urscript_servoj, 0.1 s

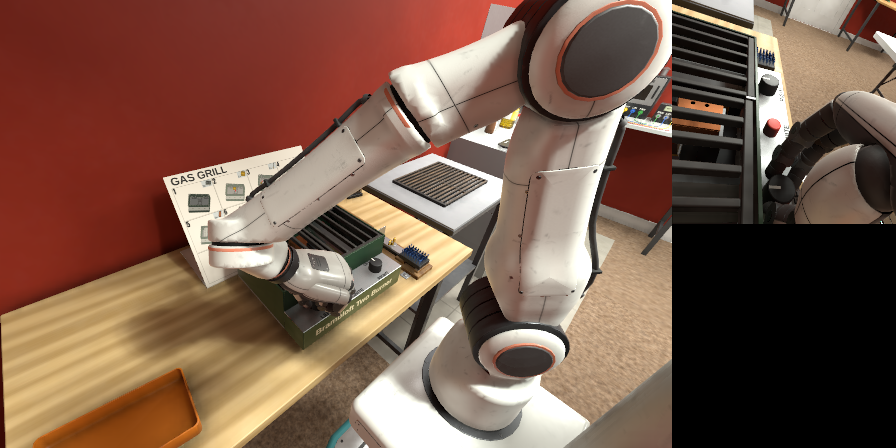R joints -40 7 128 -54 95 142, 375 97 887, 17 -11 -98, -40 -91 3, 22, tips 22 44 176, 35 87 178, 8 89 176, -15 61 80, -31 59 73. Torso joints 458. Base. Camera 37 399 1401, 58 -58 -57, -67 -74 7
servoj([-0.6954, 0.1139, 2.2388, -0.9416, 1.6503, 2.4722])
rq_move(213)
set_thumb([0.022, 0.044, 0.176])
set_index([0.035, 0.087, 0.178])
set_middle([0.008, 0.089, 0.176])
set_ring([-0.015, 0.061, 0.080])
set_little([-0.031, 0.059, 0.073])
set_torso([0.458])
set_base([0.000, 0.000, 0.0000])

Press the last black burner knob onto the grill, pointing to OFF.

servoj([-0.6931, 0.1158, 2.2377, -0.9451, 1.6575, 2.4632])
rq_move(241)
set_thumb([0.026, 0.084, 0.161])
set_index([0.030, 0.066, 0.170])
set_middle([0.008, 0.071, 0.169])
set_ring([-0.015, 0.062, 0.079])
set_little([-0.030, 0.059, 0.072])
set_base([0.000, 0.000, -0.0003])
